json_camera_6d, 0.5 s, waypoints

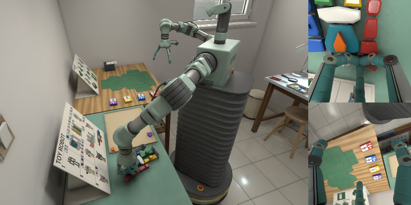R 81 -343 1359, 1 85 53, -55 45 -70, 142, tips 0 -82 147, 71 41 147, -71 41 147. L -124 335 838, 0 85 53, 90 24 -37, 0, tips 0 7 132, 7 -3 132, -7 -3 132. Base. Camera 748, -1 -84 -54
{"right": {"position": [0.081, -0.343, 1.359], "rotation": [0.833, 0.285, -0.473, -0.552, 0.450, -0.702], "gripper": 0.142, "thumb": [0.000, -0.082, 0.147], "index": [0.071, 0.041, 0.147], "middle": [-0.071, 0.041, 0.147]}, "left": {"position": [-0.124, 0.335, 0.838], "rotation": [0.441, -0.479, 0.759, 0.897, 0.236, -0.373], "gripper": 0.000, "thumb": [0.000, 0.007, 0.132], "index": [0.007, -0.003, 0.132], "middle": [-0.007, -0.003, 0.132]}, "base": [0.000, 0.000, 0.000]}

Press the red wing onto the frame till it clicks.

{"right": {"position": [0.080, -0.343, 1.358], "rotation": [0.833, 0.285, -0.473, -0.552, 0.451, -0.701], "gripper": 0.142, "thumb": [0.000, -0.082, 0.147], "index": [0.071, 0.041, 0.147], "middle": [-0.071, 0.041, 0.147]}, "left": {"position": [-0.122, 0.335, 0.839], "rotation": [0.447, -0.488, 0.750, 0.895, 0.232, -0.382], "gripper": 0.017, "thumb": [0.000, -0.011, 0.119], "index": [-0.017, 0.010, 0.109], "middle": [0.017, 0.010, 0.109]}, "base": [0.000, 0.000, 0.000]}
